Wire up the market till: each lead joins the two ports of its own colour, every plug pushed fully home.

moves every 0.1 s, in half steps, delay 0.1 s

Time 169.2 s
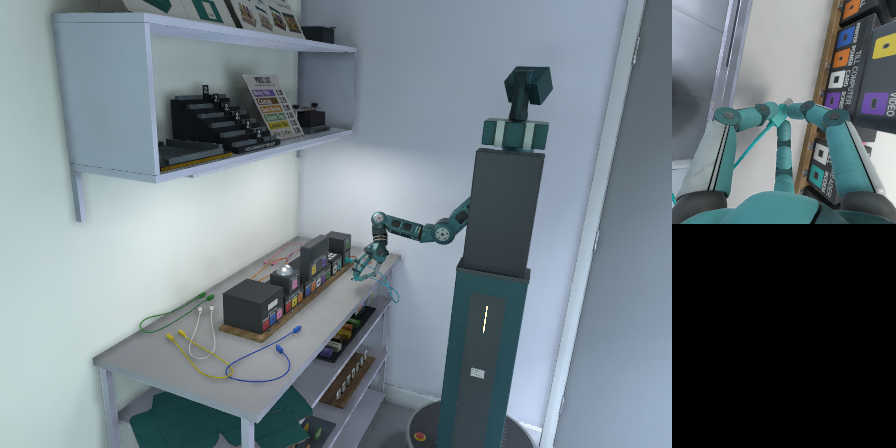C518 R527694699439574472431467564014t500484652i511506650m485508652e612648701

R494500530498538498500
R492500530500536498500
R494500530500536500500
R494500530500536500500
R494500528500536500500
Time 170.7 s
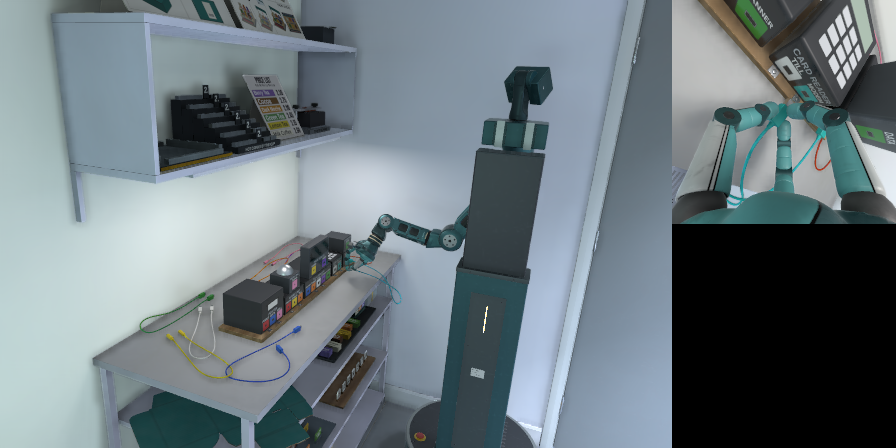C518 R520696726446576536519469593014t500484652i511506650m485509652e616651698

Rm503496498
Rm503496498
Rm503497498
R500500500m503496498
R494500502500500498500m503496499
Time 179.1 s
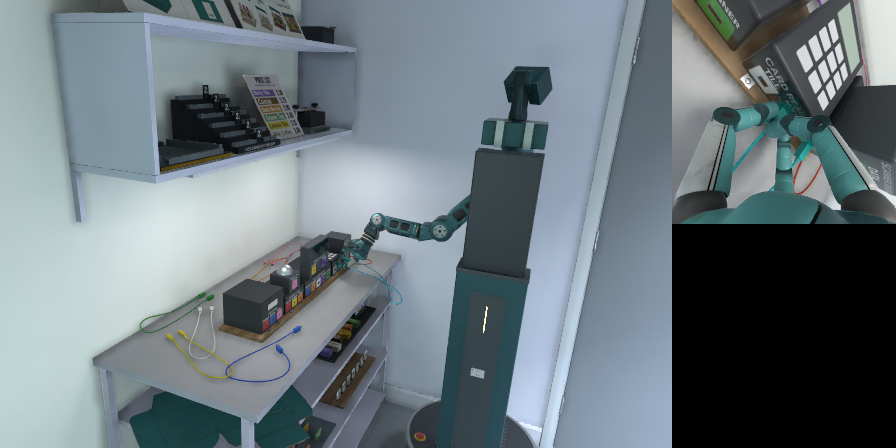C518 R512697733439572532505463593016t500483651i488493633m483510652e609644704

R524500488m498501499
R536498483t500499500
R552492475t500501500
R564482471t500500501i513508510m500500501
R569460469t500498501i519511513m500500501
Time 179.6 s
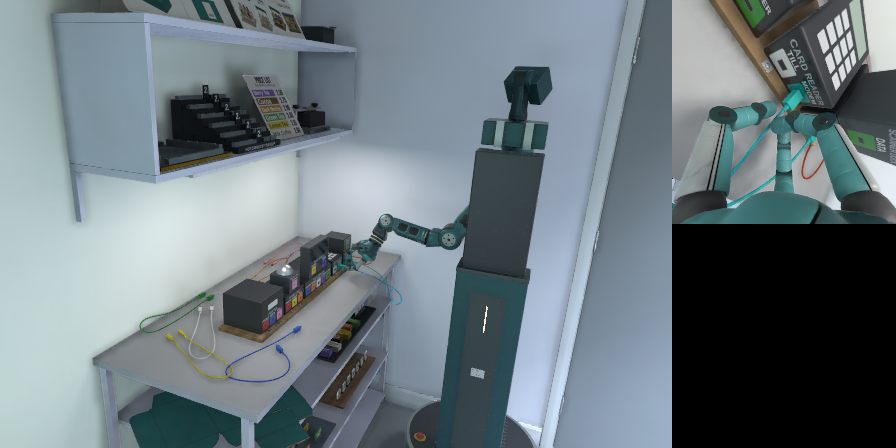C518 R522696728439572532505463593015t500481651i493496636m482511651e617651701

R560444473i520512513
R534460485t500498501i515508508m500500501
R510488496i509505504
Ri505503502m499500500
hold
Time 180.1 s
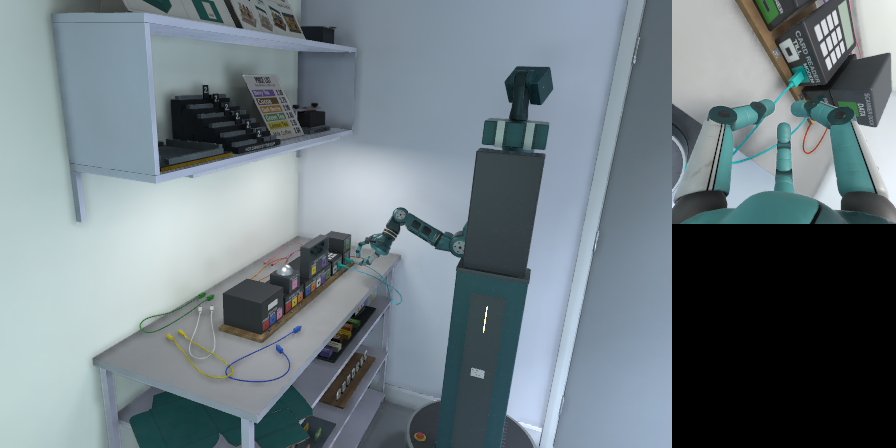C518 R532687724439572532505463593025t500478653i517510651m481511653e627657696

Ri502501501
hold
B499500500
B495500500
B488500500
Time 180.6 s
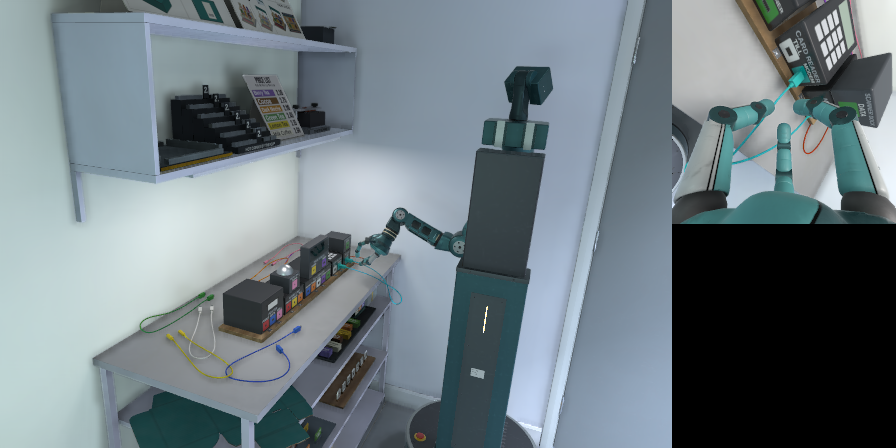C518 R532687724439572532505463593027t500478653i519511652m481511652e627657696

B482500500
R498498494 B476500501
B470500501
B464500501
B459500500
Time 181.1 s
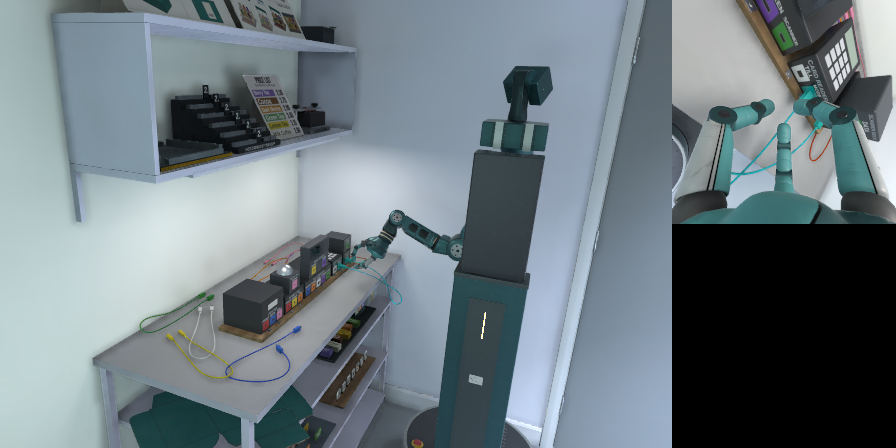C518 R527687712439572532505463593027t500478653i519511652m481511652e622657686

B455500500
B450500500
B446500501
B442500501
B438500501
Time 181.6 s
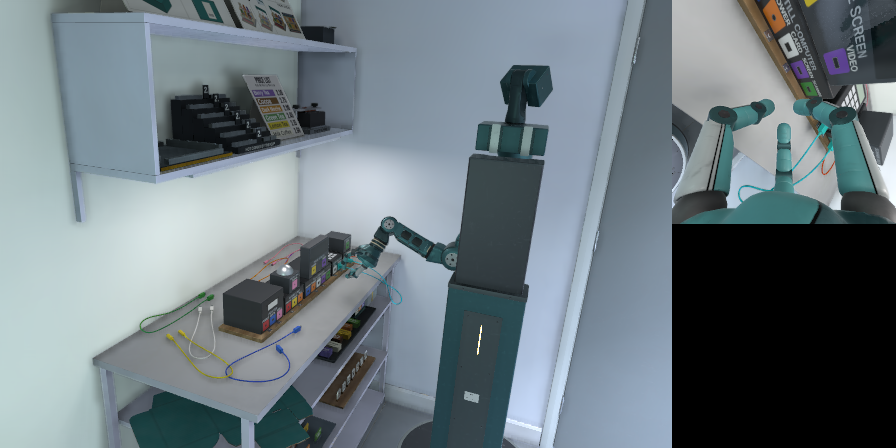C518 R516687687439572532505463593027t500478653i519511652m481511652e612657662

B435500500
B433500500
B431500501
R500500500 B429500501
B428500501
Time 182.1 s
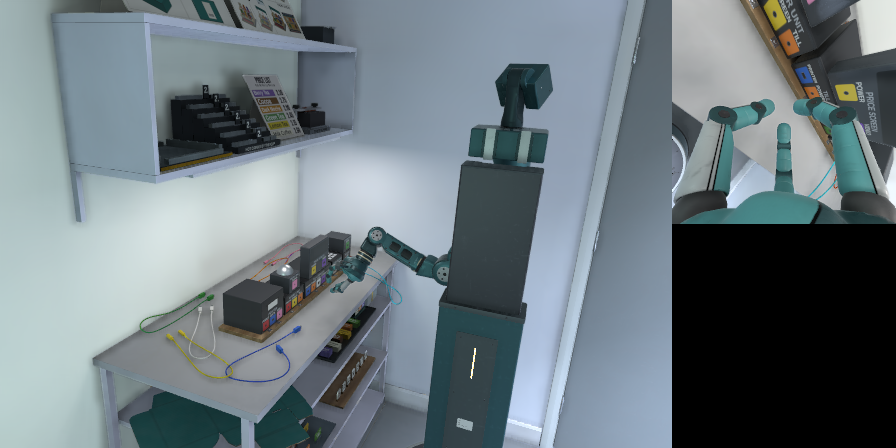C518 R500687649439572532505463593027t500478653i519511652m481511652e595657621

B427500500
B427500500
B428500500
B430500501
B432500501
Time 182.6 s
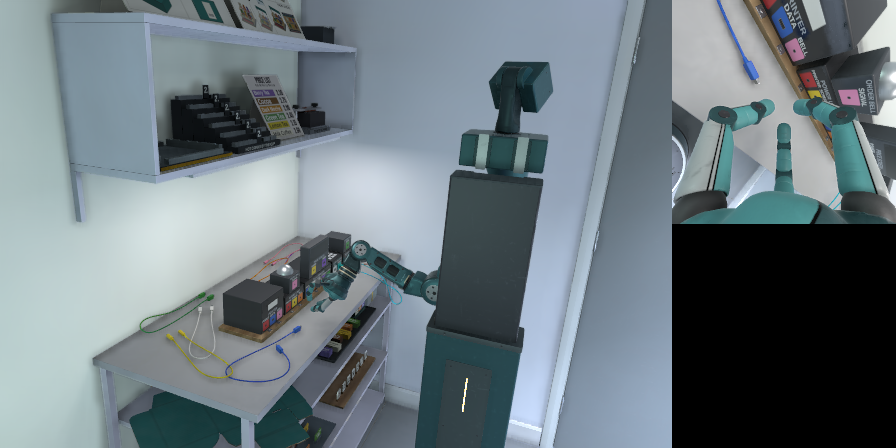C518 R486687615439572532505463593027t500478653i519511652m481511652e582657592

B433500501
B436500500
B439500500
B443500500
B446500501
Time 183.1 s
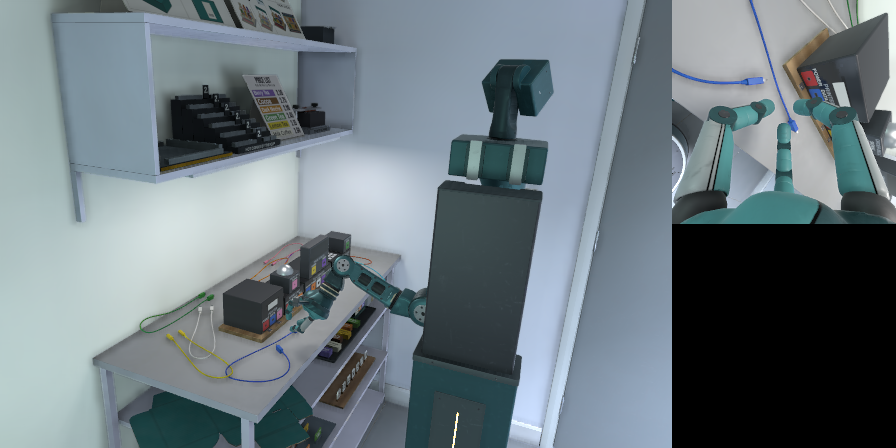C518 R471687579439572532505463593027t500478653i519511652m481511652e566657553

B450500501
B455500500
B461500500
B466500500
B471500500
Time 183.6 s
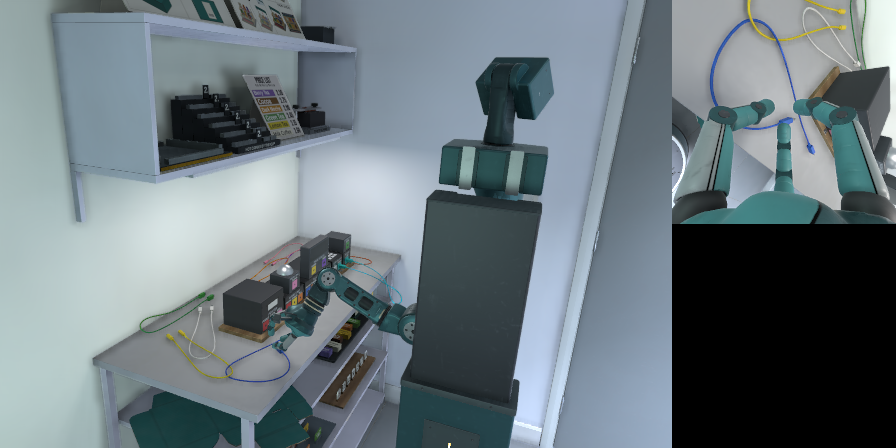C518 R462687557439572532505463593027t500478653i519511652m481511652e557657531

B477500500
B483500500
B489500500
hold
hold
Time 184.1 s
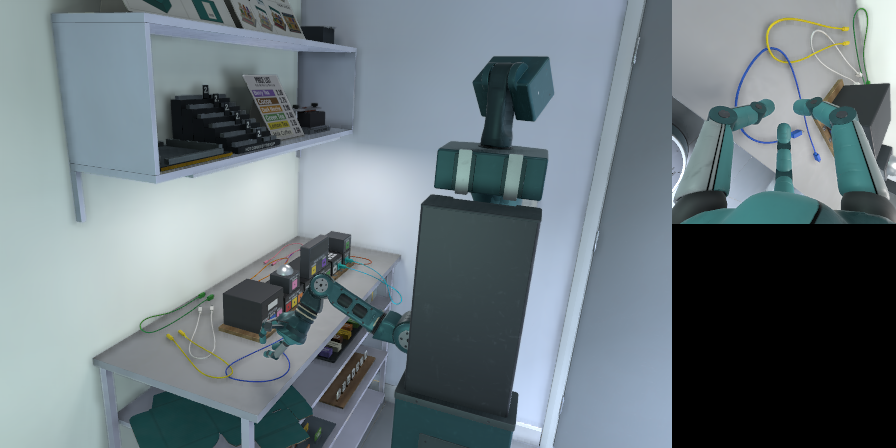C518 R459687549439572532505463593027t500478653i519511652m481511652e553657523

hold
hold
hold
hold
R500492508490510506500m501499500
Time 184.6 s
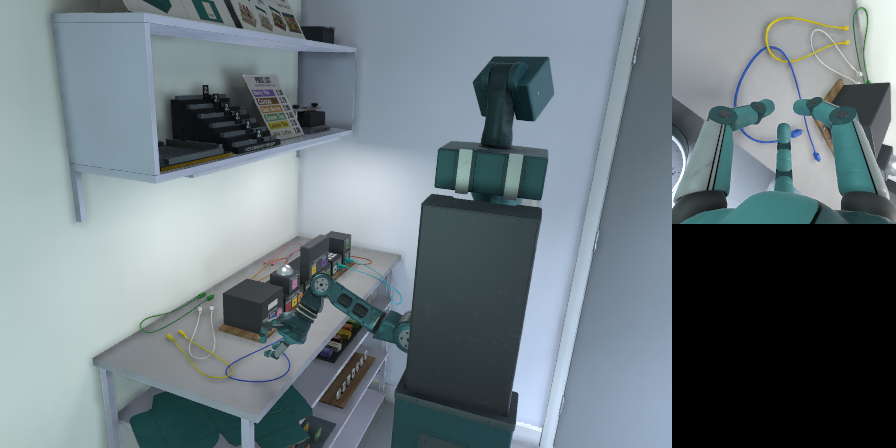C518 R459687550439572532505463593027t500478653i519511652m481511652e554657523

R502484518480522512500
R502482520478526514500
R502482518478524516500
R502480518476524516500
R502480518476524516500
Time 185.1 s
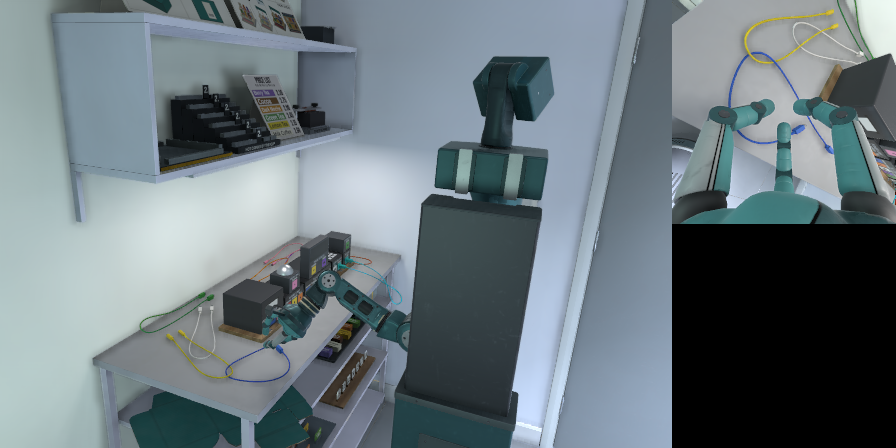C518 R459683554437571531526483595026t500478653i519511652m482511652e556657524

R502482520478526514500
R502482520478526514500
R502482520478524516500
R502482520478524516500
R502480520478524514500
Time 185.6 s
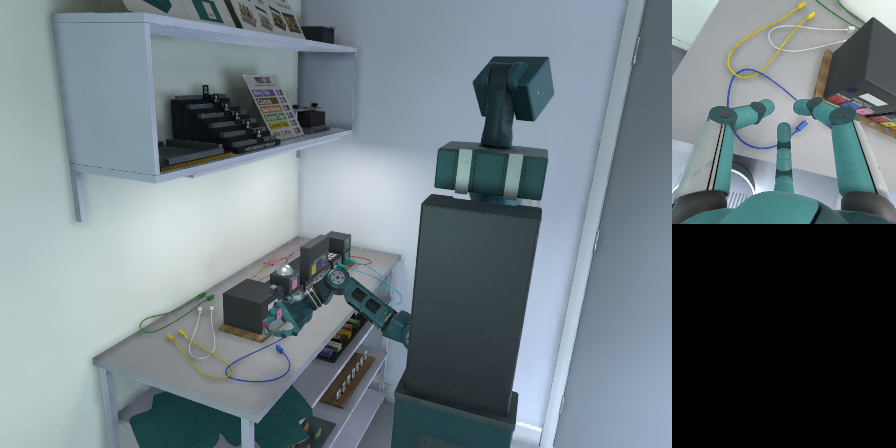C518 R459678560434569530549508587026t500478653i519511652m482511652e559659525

R502480518478524514500
R502482518478524516500
R502482520476524516500
R502482520476524516500
R502482520478524516500
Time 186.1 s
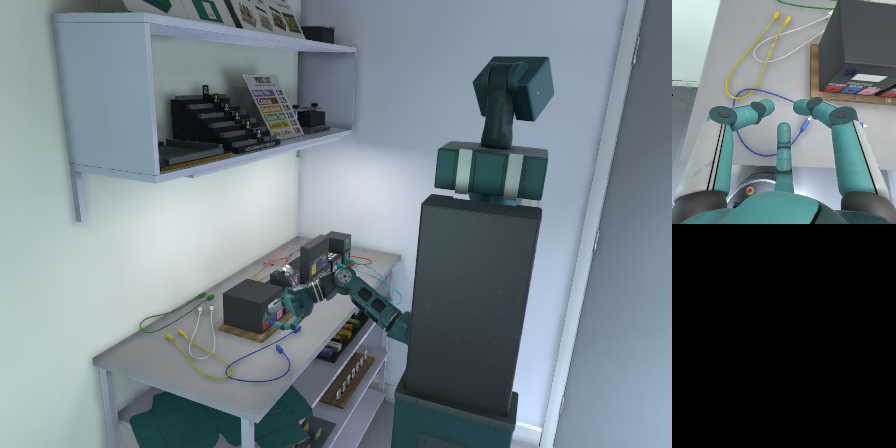C518 R460672565432567530564534569026t500478653i519511652m482511652e562659525

R502482520478524514500
R502482520478524514500
R502482520478524516500
R502482520478524516500
R502482520476524516500
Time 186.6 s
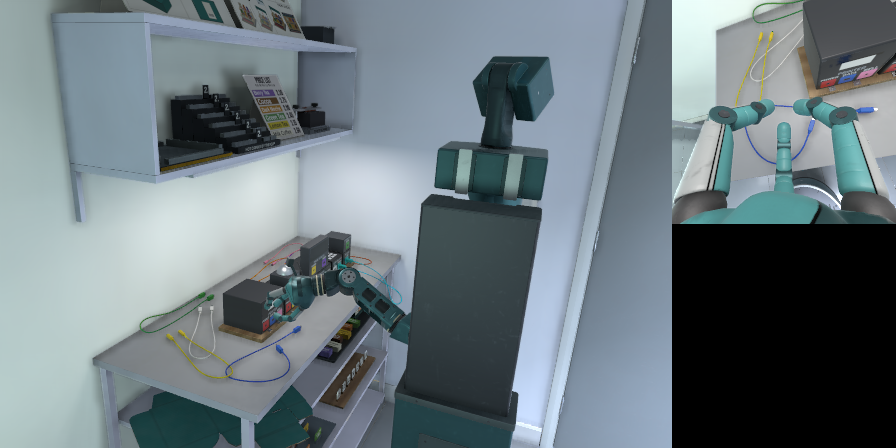C518 R460667571430564531571556543026t500478653i519511652m482511652e564660524

R502482520476524516500
R502482520478524516500
R502482520478522516500
R502482522478522518500
R504484522478522518500
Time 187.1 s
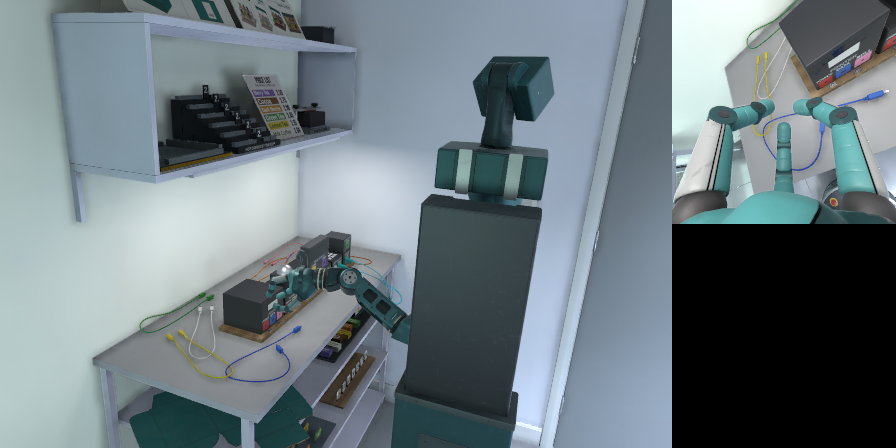C518 R460662577428561533567573512026t500478653i519511652m482511652e565660524

R504484522478522518500
R504484522476522518500
R502484522476522518500
R502486522480520518500
R502492514488512512500
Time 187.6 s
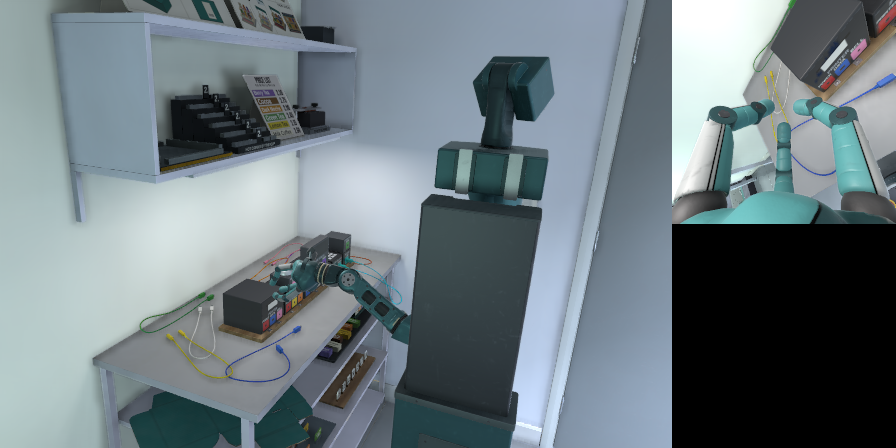C518 R461658583425556535553583482026t500478653i519511652m482511652e565660524

hold
hold
hold
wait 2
R500506500e500506500
R500518500e500518500
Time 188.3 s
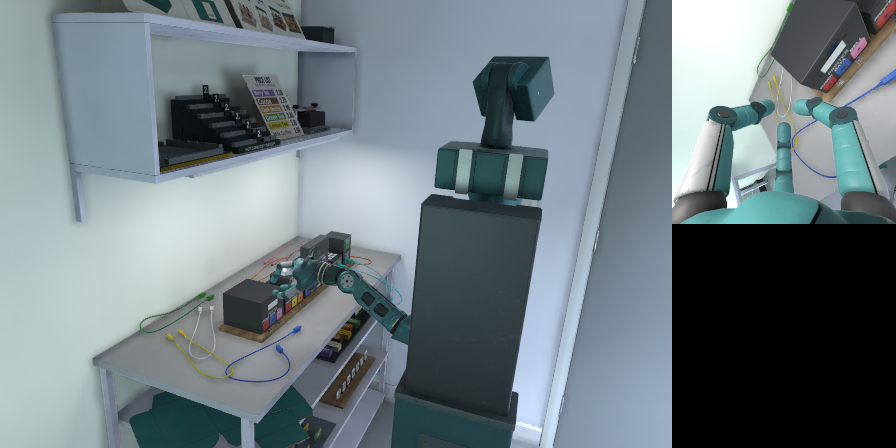C518 R461657584424554536549584477026t500478653i519511652m482511652e565661523

R500530500e500532500
R500540500e500540500
R500550500e502542498
R500550500e502542498
R500546500e502542500
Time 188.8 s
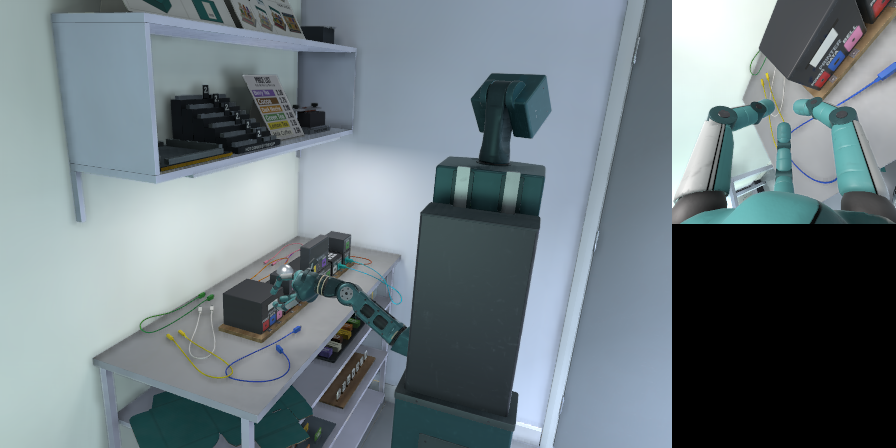C518 R461668584424555536550584477026t500478653i519511652m482511652e565669523

R500542500e500542500
R500540500e500542500
R500540500e500542500
R500540500e500542500
R500540500e500542500
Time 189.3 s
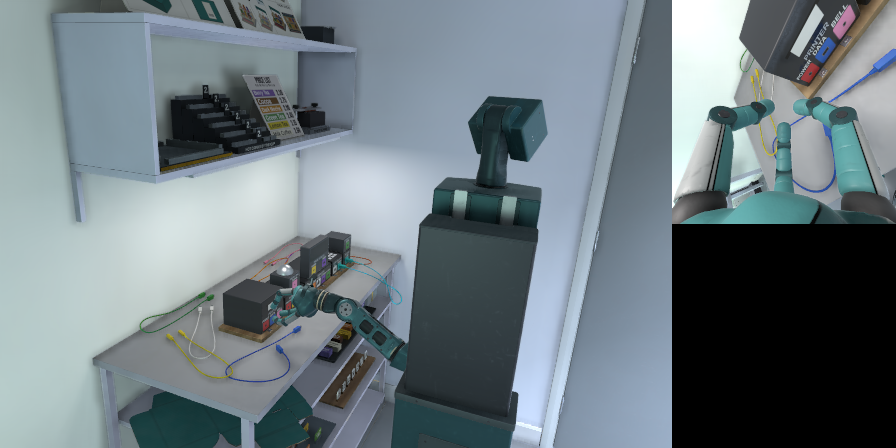C518 R461680584424554536549584477026t500478653i519511652m482511652e566680523

R500540500e500542500
R500542500e500542500
R502542500e500542500
R502542500e500542500
R500538500e500542500
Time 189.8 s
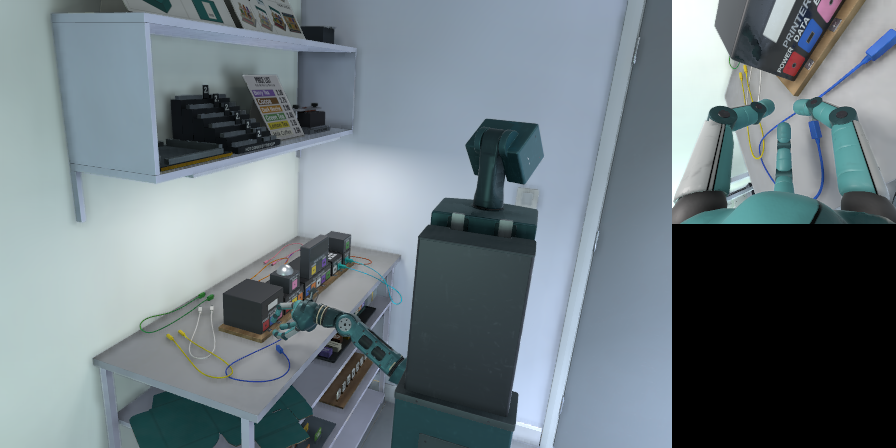C518 R461691584424554536549584477026t500478653i519511652m482511652e566692523

R500530500e496540502
R500518500e498528502
hold
hold
R506512484496498500500
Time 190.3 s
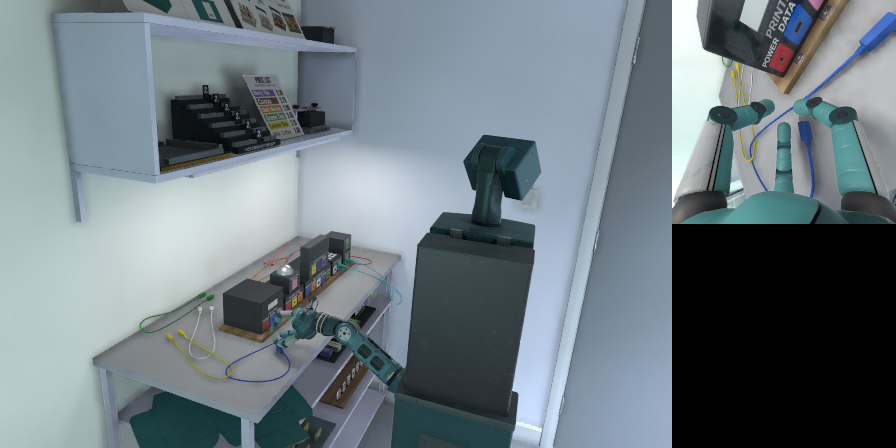C518 R461697584424554536549584477026t500478653i519511652m482511652e565700524

R512524470490496498500
R512528472
R506526482
R502524492
R500514498
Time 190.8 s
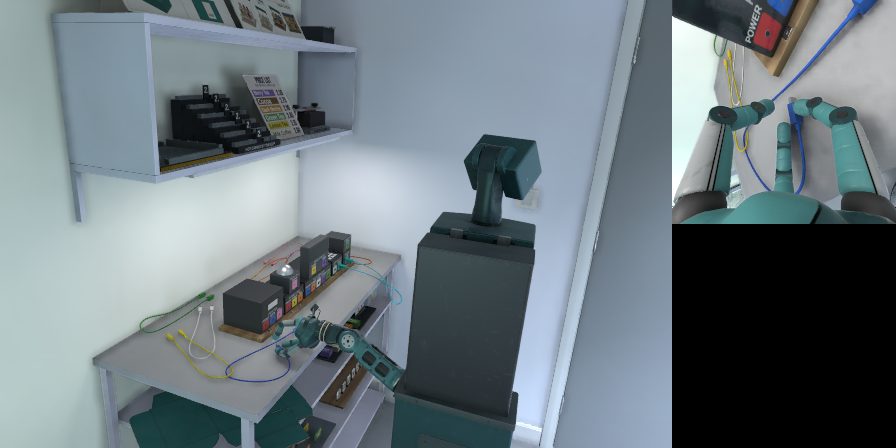C518 R463703579424557532551582475026t500478653i519511652m482511652e569702520

hold
R500502500
Rt500503499i498499500m502499500
R502502500t500506499i493496500m504498500
Rt500505500i496498500
Rt500504500i496498500m504498500
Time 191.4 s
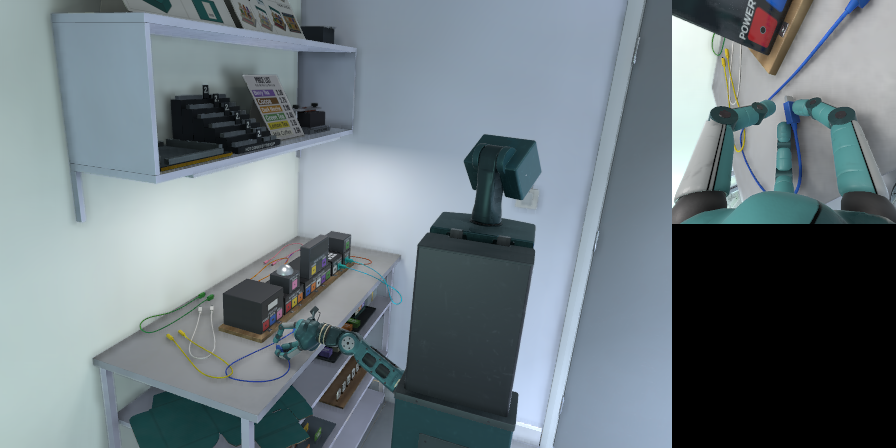C518 R464704579424557532551582475022t500481652i517510652m483510652e570702520

Rt500504500i496498500m504498500
Rt500504500m504498500
Rt500502499i496498498m504498498
Rt500503498i494497496m506497496
Rt500502498
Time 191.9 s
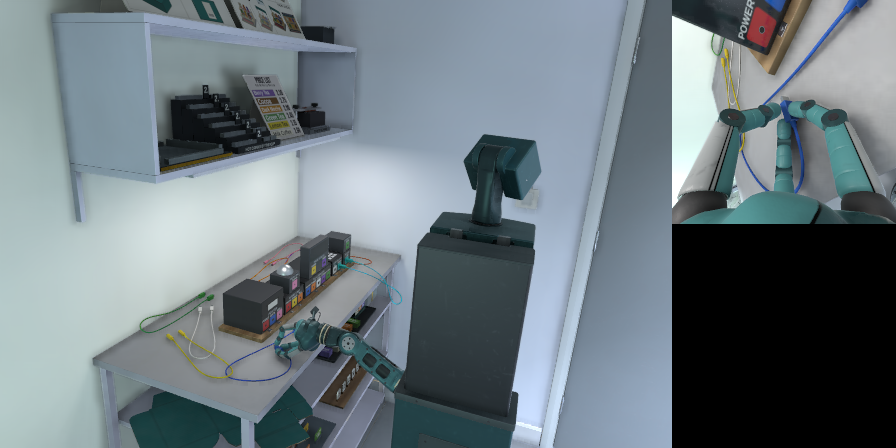C518 R464704579424557532551582475012t500487652i513508653m487508653e570702520

hold
Ri495497497
R500502498
hold
R502502500
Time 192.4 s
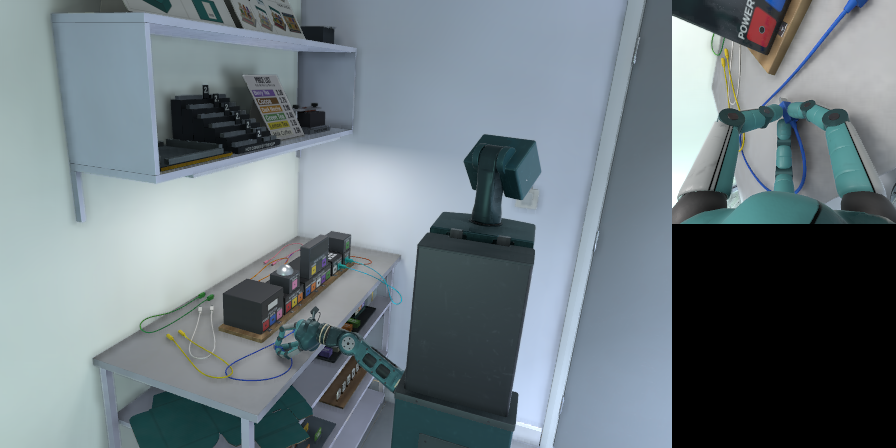C518 R464705578424557532551582475009t500489650i512507652m488507651e570702520

hold
hold
R500498500
R500494500
R500488500
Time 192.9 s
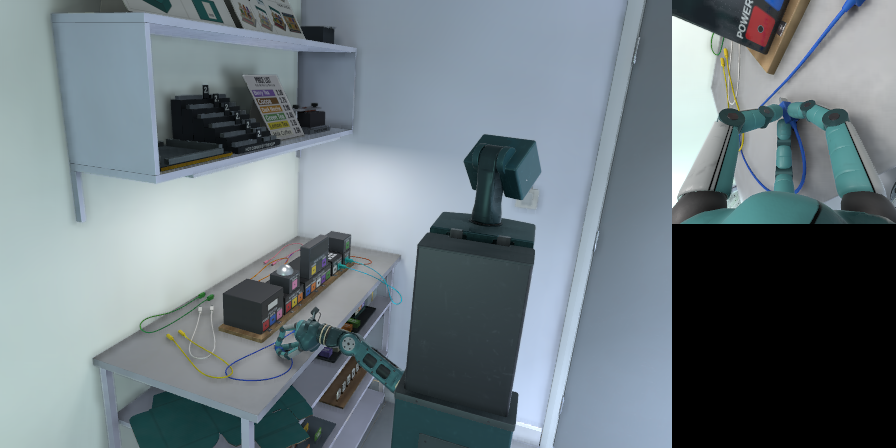C518 R464705578424557532551582475009t500489650i512507652m488507651e570702520

R500478500
R500468500
R500458500
R500452500
R500468500
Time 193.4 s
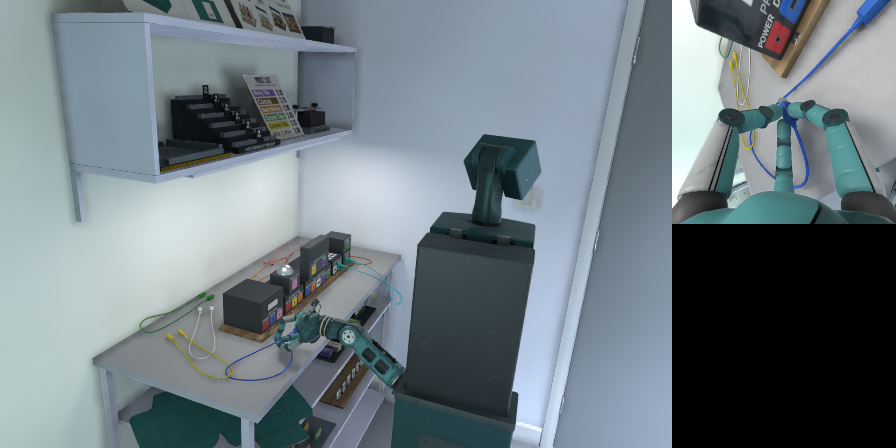C518 R464696578424557532551582475009t500489650i512507652m488507651e568701521

hold
hold
R500500500
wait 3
B501500500
B503500500
B505500500
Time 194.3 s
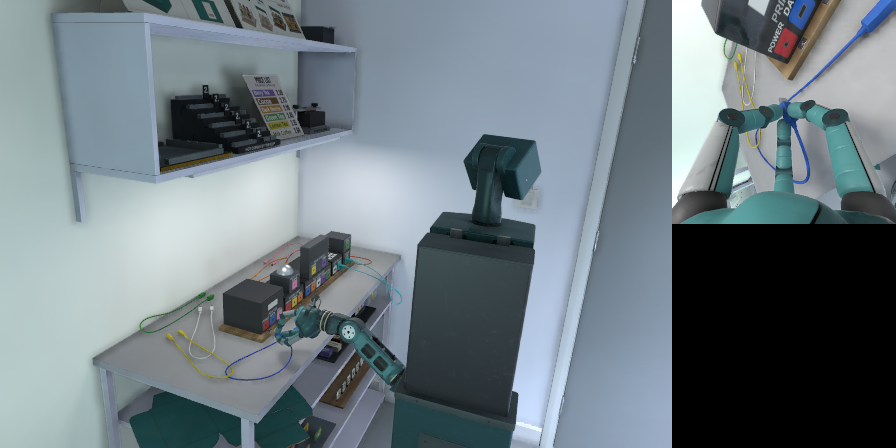C518 R464694579424557532551582475009t500489650i512507652m488507651e567701522

B506500500
R502500500 B507500500
B508500500
B509500499
B510500499
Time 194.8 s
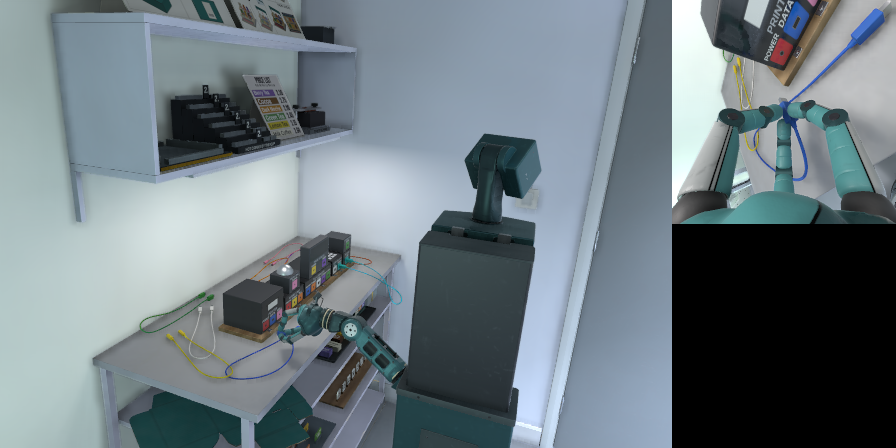C518 R466694582424557532551582475009t500489650i512507652m488507651e569701525

B510500499
B510500500
B510500500
B509500500
B508500500
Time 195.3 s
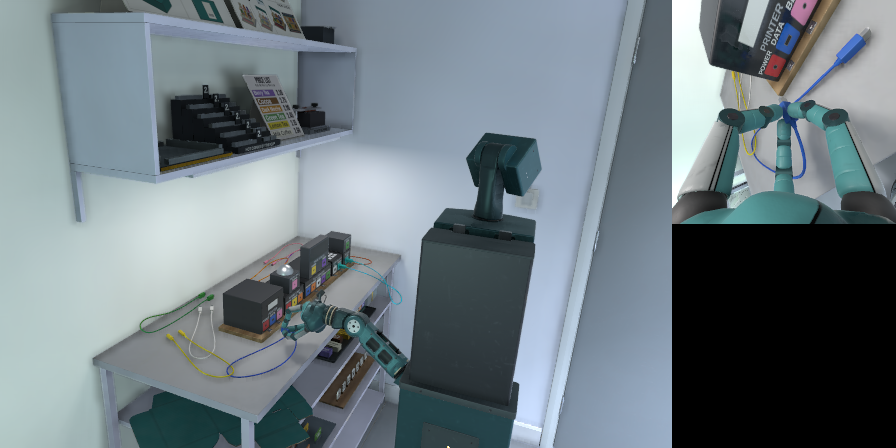C518 R468694587424557532551582474009t500489650i512507652m488507651e571701530

B507500500
B507500499
B505500499
B503500500
B502500500
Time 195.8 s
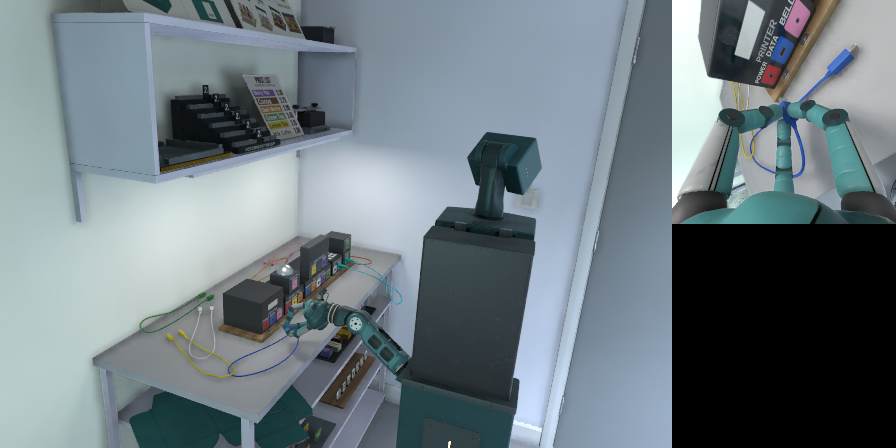C518 R469694591424557532551582474009t500489650i512507652m488507651e572701533

hold
B501500500
B503500500
B505500500
B506500500
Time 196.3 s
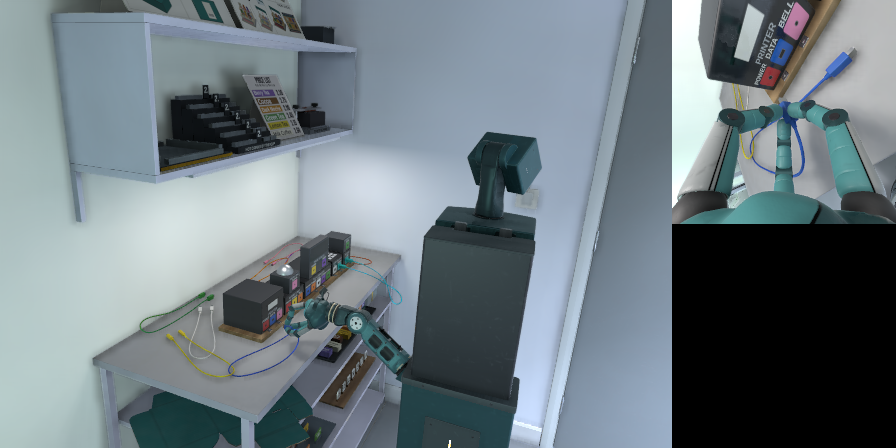C518 R470694592424557532551582474009t500489650i512507652m488507651e573701534

B507500500
B509500500
B510500500
B510500499
B510500499
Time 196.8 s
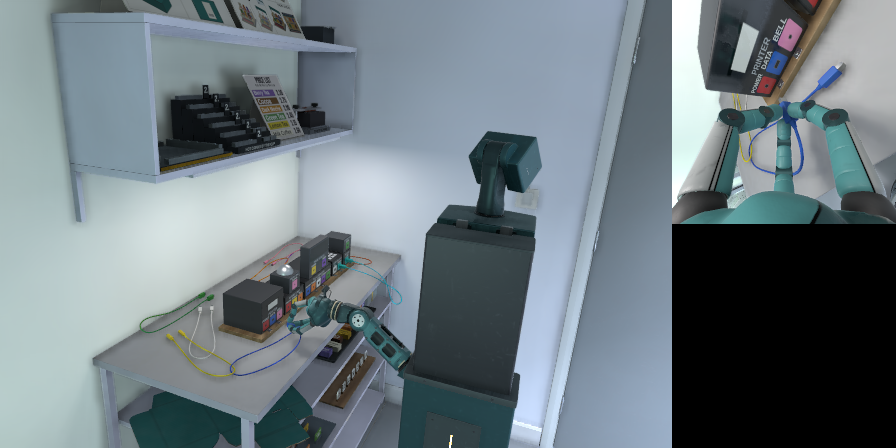C518 R472694597424557532551582474009t500489650i512507652m488507651e575701539

B510500499
B509500500
B509500500
B508500500
B507500500
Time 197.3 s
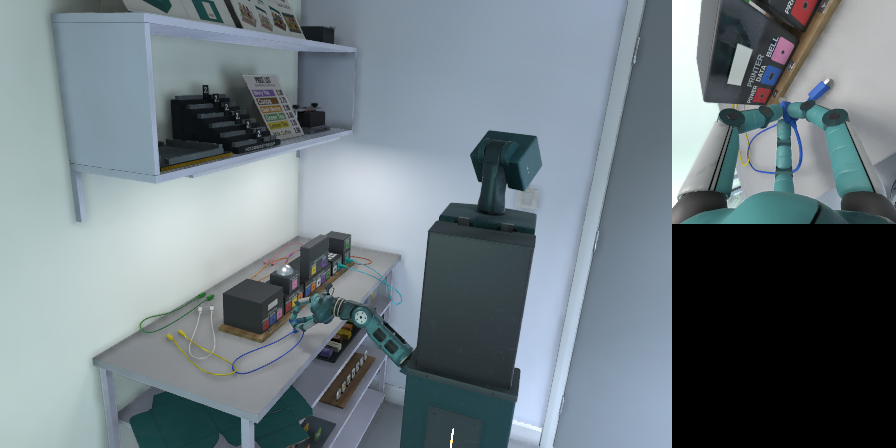C518 R474694601424557532550582474009t500489650i512507652m488507651e577701543

B506500500
B505500500
B504500500
hold
hold
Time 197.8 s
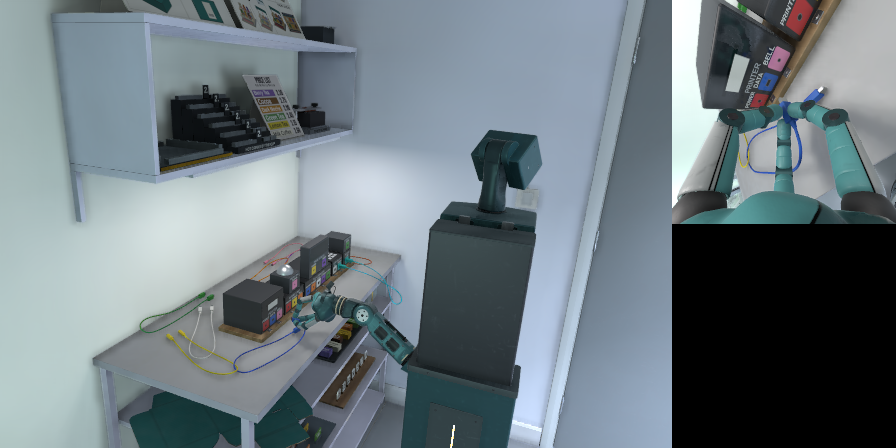C518 R475694604424557532550582474009t500489650i512507652m488507651e578701546

B501500499
B504500499
B506500500
B507500500
B508500500
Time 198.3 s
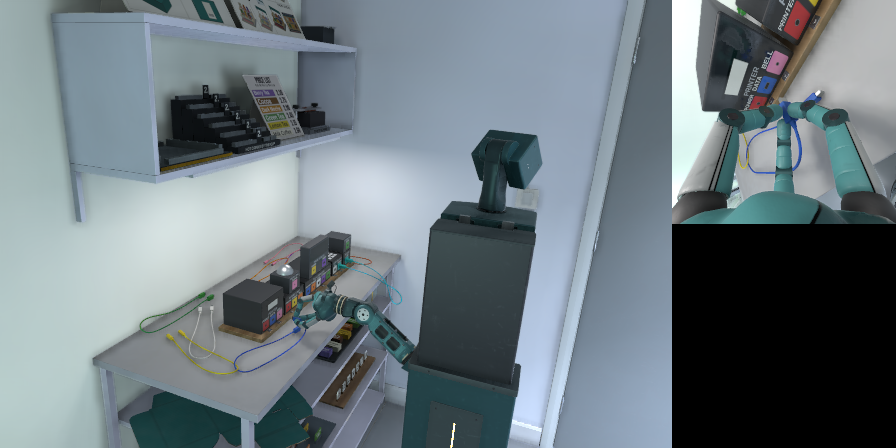C518 R476694606424557533550582474009t500489650i512507652m488507651e579701548

B510500500
B510500500
B510500499
B509500499
B509500499
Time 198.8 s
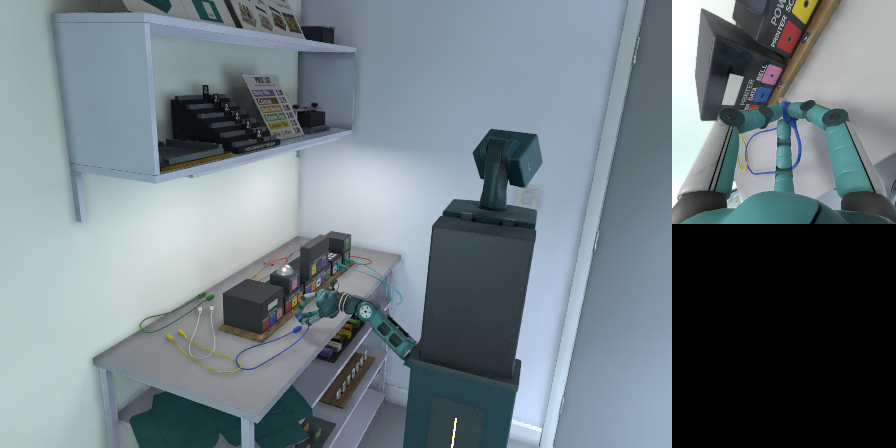C518 R478694611424557533550582474009t500489650i512507652m488507651e581701552

B508500500
B506500500
B504500500
B503500500
hold
